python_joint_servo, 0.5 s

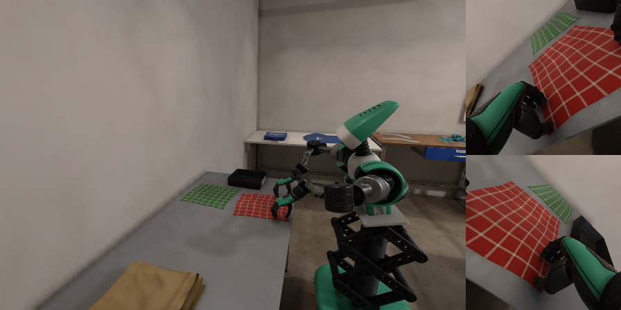R joints 99 54 -98 133 42 -78 86, 467 -110 23, 2 0 -100, 100 0 2, 42, tips 15 18 124, 21 75 126, 4 76 125, -13 76 122, -27 78 109. L joints 117 53 -116 135 44 -71 93, 462 118 24, 4 0 -100, -100 1 -4, 42, tips 15 -18 124, 21 -76 126, 4 -75 126, -13 -76 122, -28 -77 109. Torso joints 165. Base. Camera 447 1224 681, 23 -93 -29, -97 -24 -1
right.servo_j([1.736, 0.945, -1.709, 2.320, 0.740, -1.364, 1.496])
right.gripper.move(0.042)
right.move_thumb(0.015, 0.018, 0.124)
right.move_index(0.021, 0.075, 0.126)
right.move_middle(0.004, 0.076, 0.125)
right.move_ring(-0.013, 0.076, 0.122)
right.move_little(-0.027, 0.078, 0.109)
left.servo_j([2.047, 0.928, -2.029, 2.355, 0.770, -1.238, 1.618])
left.gripper.move(0.042)
left.move_thumb(0.015, -0.018, 0.124)
left.move_index(0.021, -0.076, 0.126)
left.move_middle(0.004, -0.075, 0.126)
left.move_ring(-0.013, -0.076, 0.122)
left.move_little(-0.028, -0.077, 0.109)
torso.move(0.165)
base.move(0.000, 0.000, 0.000)

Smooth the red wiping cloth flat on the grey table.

right.servo_j([1.717, 0.941, -1.720, 2.310, 0.714, -1.353, 1.502])
left.servo_j([2.023, 0.925, -2.040, 2.350, 0.738, -1.232, 1.632])
left.move_middle(0.004, -0.076, 0.125)
left.move_ring(-0.013, -0.075, 0.122)
left.move_little(-0.028, -0.078, 0.109)
